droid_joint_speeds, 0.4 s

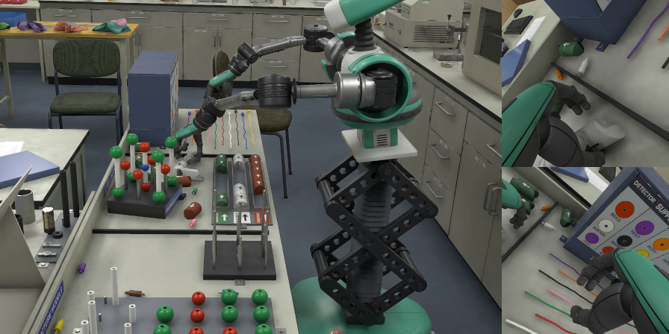R joints 125 78 -120 120 -115 58 -129, 504 -300 953, 0 0 -100, 100 -2 0, 28, tips 15 25 124, 24 68 126, 6 69 125, -9 41 66, -21 39 59. L joints 96 2 -113 64 67 -42 55, 605 -107 822, 0 0 -100, -91 42 0, 62, tips 15 -8 124, 23 -85 126, 7 -85 125, -10 -40 67, -22 -39 60. Torso joints 234. Base. Camera 492 1932 1562, -5 -93 -36, -100 4 3

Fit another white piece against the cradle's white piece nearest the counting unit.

[0.00, 0.00, 0.00, 0.00, 0.00, 0.00, 0.00, 0.71, 0.000, 0.000, 0.000, 0.000, 0.000, 0.000, 0.000, 0.000, 0.000, 0.000, 0.000, 0.000, 0.000, 0.000, 0.000, 0.03, -0.01, 0.05, -0.03, 0.06, -0.04, -0.08, 0.36, 0.000, 0.000, 0.000, 0.000, 0.000, 0.000, 0.000, 0.000, 0.000, 0.000, 0.000, 0.000, 0.000, 0.000, 0.000, 0.000, 0.000, 0.000, 0.000]
